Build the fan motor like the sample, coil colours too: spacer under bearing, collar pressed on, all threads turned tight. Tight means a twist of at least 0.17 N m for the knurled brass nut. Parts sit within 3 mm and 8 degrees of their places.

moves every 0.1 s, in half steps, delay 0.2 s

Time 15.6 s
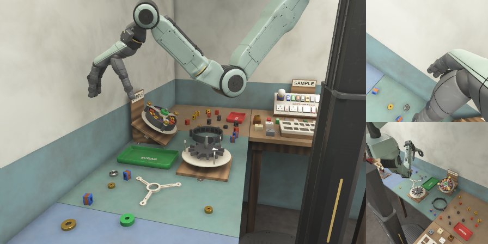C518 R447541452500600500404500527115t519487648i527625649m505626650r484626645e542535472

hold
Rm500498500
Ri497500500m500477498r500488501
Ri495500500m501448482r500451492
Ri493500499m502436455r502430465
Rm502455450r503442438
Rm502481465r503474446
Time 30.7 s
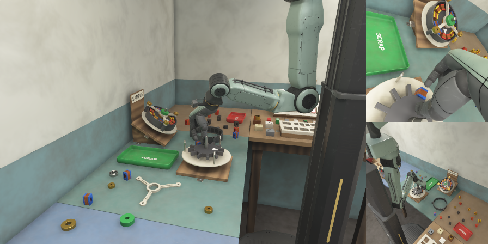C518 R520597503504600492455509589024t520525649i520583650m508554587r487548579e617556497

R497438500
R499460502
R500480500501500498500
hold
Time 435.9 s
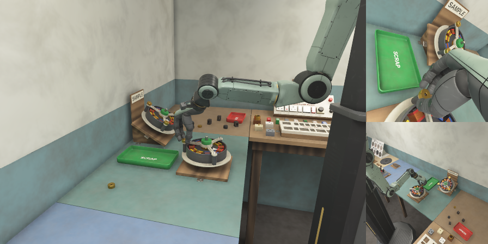C518 R504597497500600500446500584020t519533649i531572650m508572650r486548580e610538466

Rt500504500i500499500m500499500
Rt500507499i500499499m500497499r500500498
R502500501t500506499m500498499r500500496
Rm500498499
R500500500500522500500t501506498i499498499r500500496
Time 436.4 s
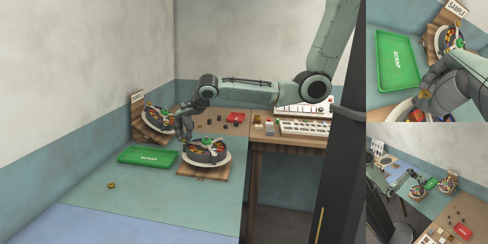C518 R504597496500600500446500584017t519534649i531569650m508572650r486548579e610538466

R499500502498552499500m500497499r500500497
R499500502498570499500t501506498i499497499r500500497
R500500500500578500500t501507499r500501497
R500498500501564498500t501508498i499496499r500501497
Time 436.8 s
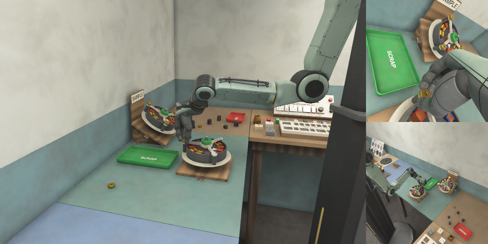C518 R504597497500600499469500595017t519535648i531570649m508572649r486548574e602536465

R500498500501532498500t501509498m500497499r500501497
Rt501508498r500501497
hold
hold
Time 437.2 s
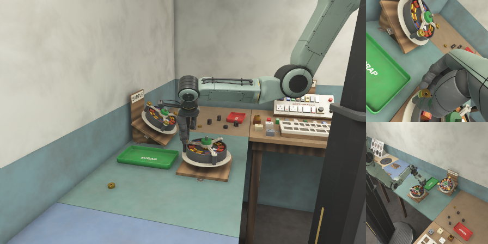C518 R504597497500600500506500600016t519535648i530569649m508572650r486550570e593533465

Rt501505499i500498499m500498499
Rt500501500i500499500m500499500r500500501
Rt500499500i500501500m500501500
hold
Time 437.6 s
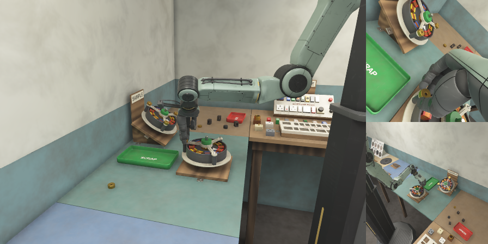C518 R504597497500600500505500600018t519535649i531570650m508572650r486550569e593533465

Rt500499500i500501500m500501500
Rt500499500i500501500m500502500
Rt500495500i500505500m500505500
Rt500493500i500512500m500510500r500499505
Rr500499507
R500500500t501498500r500499507
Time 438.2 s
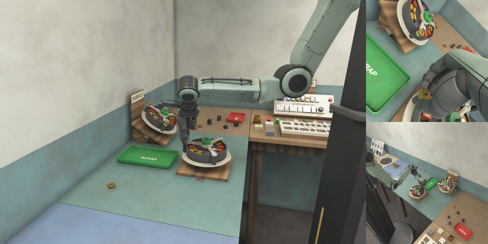C518 R504597497500600500505500600029t519529649i531576650m509579650r486550571e593533465

Rt501501500r500499505
Ri500501500r500499503
R500498500r500500502
R500496500
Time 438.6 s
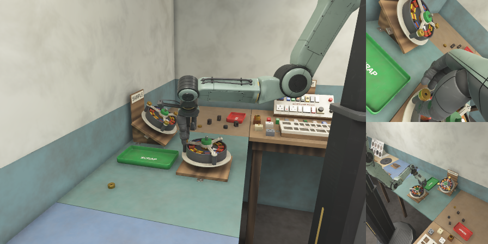C518 R504597497500600500505500600037t519528649i531583650m509584650r486548578e593533465

R498484499
R497460498
R487446490500492500500
R469448478500478500500
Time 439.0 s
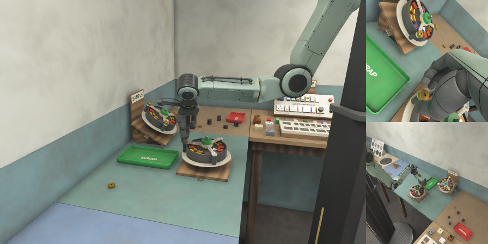C518 R504592496500600500505500600036t519528649i531584650m509584650r486549579e593533465

R453456469500468500500
R448468465500464500500
R448476465500464500500
R450480467500466500500
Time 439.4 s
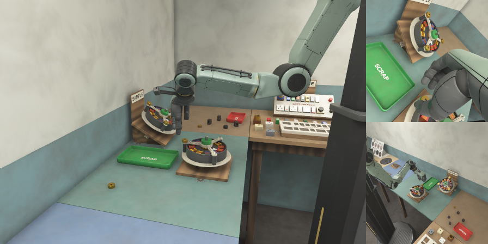C518 R495583490500600500484500599036t519528649i531584650m509584650r486549579e590532463

R450480467499466502500
R451482465499464502500
R451480465500464500500
R450480464500466500500
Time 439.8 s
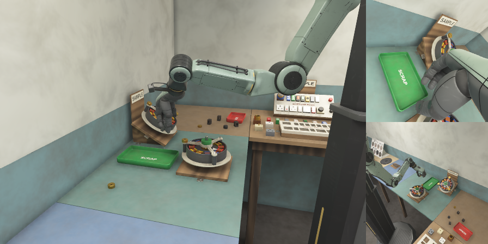C518 R483578483500600500458500591036t519528649i531584650m509584650r486549579e586530462

R450480467499466502500
R450480467499464502500
R450480467499464502500
R450480467499466502500
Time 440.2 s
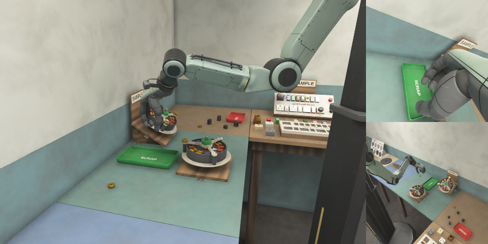C518 R472574475501600500435500576036t519528649i531584650m509584650r486549579e580527461

R450480467499466502500
R450480467499466502500
R450480467499466502500
R450480467499464502500
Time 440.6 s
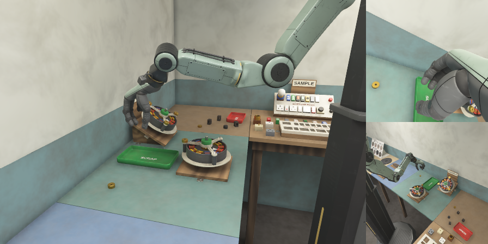C518 R461570467500600500417500556036t519528649i531584650m509584650r486549579e573523460

R450480467499464502500
R450480467499466502500
R450480467500466500500
R452480468500466500500
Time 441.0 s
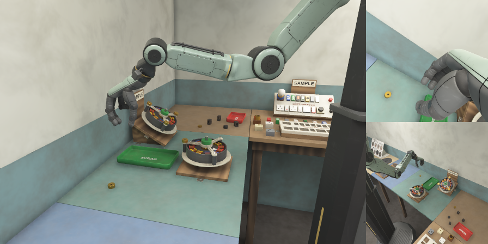C518 R449565460500600500405500531036t519528649i531584650m509584650r486549579e565516460

R456482472499470502500
R466486479497476500500
R480492487497484500500
R494496495
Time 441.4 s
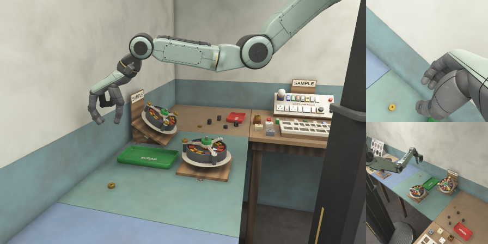C518 R440562453500600501400500509036t519528649i531584650m509584650r486549579e556508460

hold
hold
R500500500
R500502500
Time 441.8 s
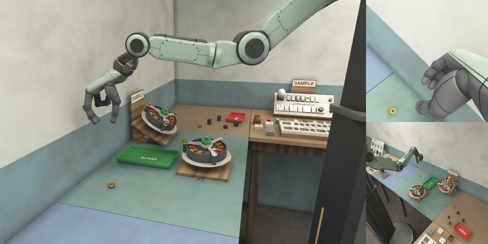C518 R439561453500600500400500506036t519528649i531584650m509584650r486549579e555507460

R500510500e500510500
R500522500e500524500
R500532500e500534500
R500540500e500540500
R500550500e501542498
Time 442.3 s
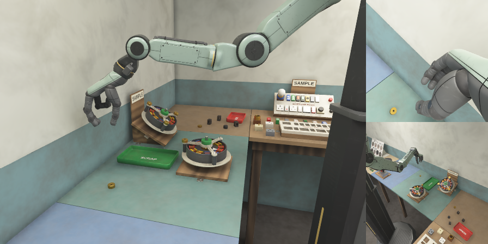C518 R439565453500600500400500506036t519528649i531584650m509584650r486549579e555511460

R500552500e501542498
R500544500e501542498
R500538500e501542498
R502538501e501542498
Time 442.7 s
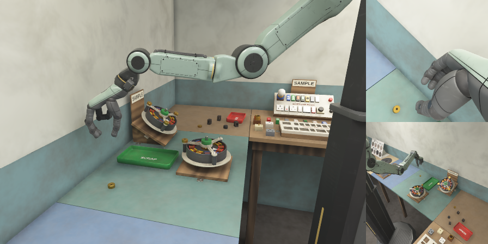C518 R438576453500600500400500506036t519528649i531584650m509584650r486549579e555520460

R502540501e501542498
R500542500e500542500
R500542500e500542500
R501540498e501542498
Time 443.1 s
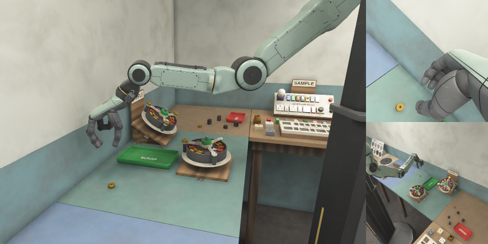C518 R439585453500600500400500506036t519528649i531584650m509584650r486549579e555530460

R501538498e501542498
R500540500e500542500
R500544500e500542500
R502542501e500542500
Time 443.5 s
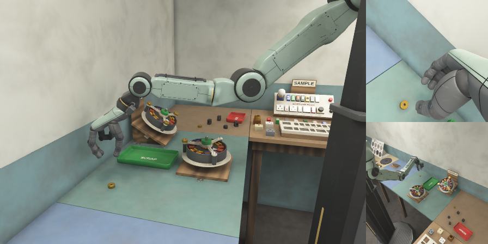C518 R439594452500600500400500506036t519528649i531584650m509584650r486549579e555539460

R502540501e500542500
R500536500e500542500
R500528500e500540500
R500514500e500526500
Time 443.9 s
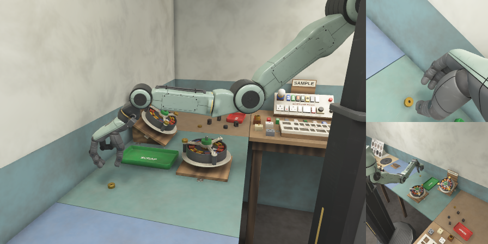C518 R439603453500600500400500506036t519528649i531584650m509584650r486549579e555548460

hold
R500500500
hold
hold
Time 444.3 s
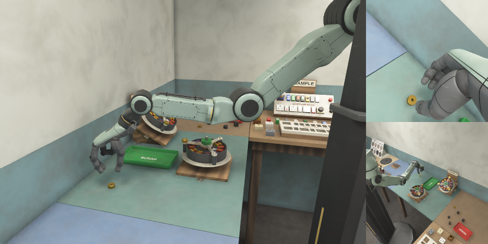C518 R439606453500600500400500506036t519528649i531584650m509584650r486549579e555552460

R498520499
R500538497
R501544498
R500542500502500501500
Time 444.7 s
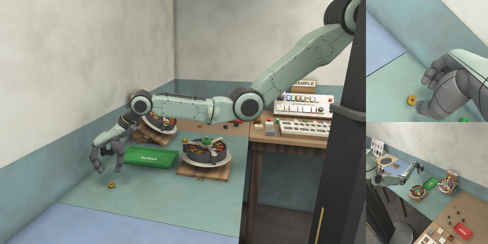C518 R438609452500600500400500506036t519528649i531584650m509584650r486549579e555551460

R500540500
R501534498
R500528500
R500522500
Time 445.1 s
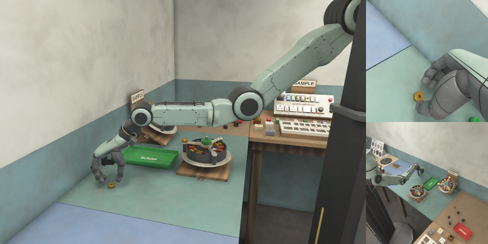C518 R438618452500600500400500506036t519528649i531584650m509584650r486549579e554551460

hold
hold
Rt500502500i500499500m500498500
R500504500t500505500i500496500m500495500
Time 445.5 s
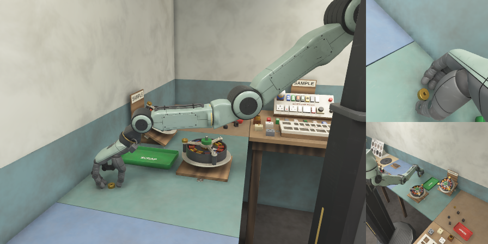C518 R438621452500600500400500506037t519528649i531584650m509584650r486549579e554550460

Rm500495500
Rt500506500i500496500m500495500
R500504500t500506500i500496500m500495500
Rt500506500i500496500m500495500
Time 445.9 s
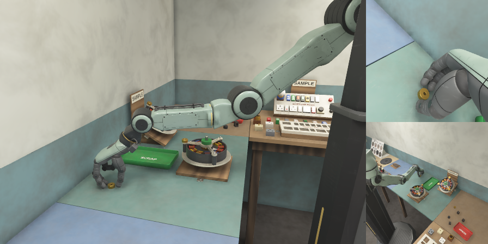C518 R438621452500600500400500506029t519530649i531579650m508578650r486549579e554550460

Rt500506500i500495500m500494500
Rt500507499i500495500m500494500
Rt500508499i500495500m500494500
Rt500503499i500495500m500499499
